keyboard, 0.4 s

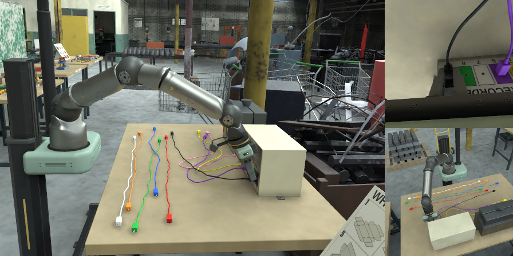R 218 466 1097, 39 92 3, -9 0 100, 14. Base. Camera 533, 1 27 96, 100 -3 0

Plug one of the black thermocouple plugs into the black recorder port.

> a1 z15
